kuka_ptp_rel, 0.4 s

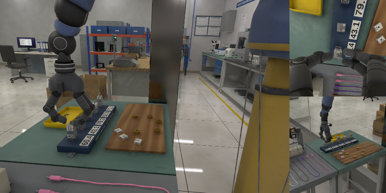R joints -17 111 -86 88 15 21 14, 44 -1016 91, 0 0 -100, 13 99 0, 25, tips 0 -25 159, 15 23 161, -15 23 161. Torso joints 903. Base. Camera 629 -837 373, -94 12 -31, 12 99 3

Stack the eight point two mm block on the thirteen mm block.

PTP_REL {A1 0.68, A2 2.95, A3 -0.75, A4 5.14, A5 -0.13, A6 -2.12, A7 1.32}
GRIP(23.3)
SET_thumb({thumb_x 0.0, thumb_y 1.1, thumb_z 0.0})
SET_index({index_x 0.0, index_y -1.5, index_z -0.9})
SET_middle({middle_x 0.0, middle_y -1.5, middle_z -0.9})
